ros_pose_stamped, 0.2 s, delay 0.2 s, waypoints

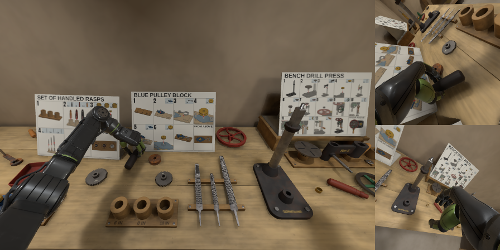R 297 -418 327, 0 0 -100, 96 -26 0, 48, tips 15 15 124, 21 78 125, 4 78 125, -12 79 122, -27 81 109. L 590 231 53, 8 0 -100, 9 100 0, 26, tips 15 -25 124, 23 -66 126, 6 -67 125, -10 -40 59, -21 -40 54. Base. Camera 110 -3 542, 82 -1 -57, -2 -100 0
right_pose: {position: {x: 0.2966, y: -0.4178, z: 0.3267}, orientation: {x: 0.795, y: 0.607, z: 0.000, w: 0.001}}
right_gripper: {position: 0.0477}
right_thumb: {thumb_x: 0.0152, thumb_y: 0.0152, thumb_z: 0.1240}
right_index: {index_x: 0.0210, index_y: 0.0780, index_z: 0.1252}
right_middle: {middle_x: 0.0040, middle_y: 0.0779, middle_z: 0.1251}
right_ring: {ring_x: -0.0124, ring_y: 0.0788, ring_z: 0.1218}
right_little: {little_x: -0.0273, little_y: 0.0809, little_z: 0.1094}
left_pose: {position: {x: 0.5903, y: 0.2313, z: 0.0531}, orientation: {x: 0.045, y: 0.998, z: 0.000, w: 0.041}}
left_gripper: {position: 0.0258}
left_thumb: {thumb_x: 0.0152, thumb_y: -0.0255, thumb_z: 0.1243}
left_index: {index_x: 0.0234, index_y: -0.0661, index_z: 0.1256}
left_middle: {middle_x: 0.0064, middle_y: -0.0665, middle_z: 0.1252}
left_ring: {ring_x: -0.0096, ring_y: -0.0401, ring_z: 0.0594}
left_little: {little_x: -0.0211, little_y: -0.0398, little_z: 0.0540}
base: {forward: 0.0000, left: 0.0000, turn_left: 0.000}

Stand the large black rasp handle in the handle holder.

right_pose: {position: {x: 0.2959, y: -0.4177, z: 0.3272}, orientation: {x: 0.794, y: 0.608, z: 0.002, w: -0.001}}
right_gripper: {position: 0.0481}
right_thumb: {thumb_x: 0.0153, thumb_y: 0.0149, thumb_z: 0.1241}
right_index: {index_x: 0.0210, index_y: 0.0782, index_z: 0.1252}
right_middle: {middle_x: 0.0041, middle_y: 0.0781, middle_z: 0.1252}
right_ring: {ring_x: -0.0125, ring_y: 0.0796, ring_z: 0.1218}
right_little: {little_x: -0.0272, little_y: 0.0807, little_z: 0.1097}
left_pose: {position: {x: 0.5661, y: 0.2319, z: 0.1229}, orientation: {x: 0.045, y: 0.998, z: 0.000, w: 0.041}}
left_gripper: {position: 0.0120}
left_thumb: {thumb_x: 0.0167, thumb_y: -0.0430, thumb_z: 0.1193}
left_index: {index_x: 0.0224, index_y: -0.0575, index_z: 0.1235}
left_middle: {middle_x: 0.0056, middle_y: -0.0583, middle_z: 0.1222}
left_ring: {ring_x: -0.0096, ring_y: -0.0411, ring_z: 0.0571}
left_little: {little_x: -0.0214, little_y: -0.0415, little_z: 0.0508}
base: {forward: 0.0001, left: 0.0000, turn_left: 0.000}
